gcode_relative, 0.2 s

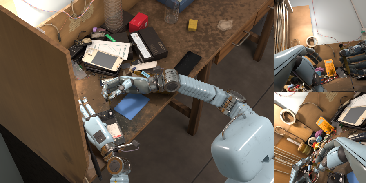R 781 0 863, -6 100 0, 96 6 -26, 4, tips 17 76 127, 24 94 124, 7 100 128, -11 108 123, -28 111 106. L 791 80 822, 59 -55 -59, -73 -6 -68, 108, tips 15 -30 126, 25 -155 128, 6 -155 127, -9 -63 72, -21 -61 62. Camera 79 683 2145, 39 -47 -79, -77 -64 0

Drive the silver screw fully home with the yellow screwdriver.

T1 G91 G1 X0.7 Y-0.7 Z0.2 A0.2 B0.1 C7.6 S0.0
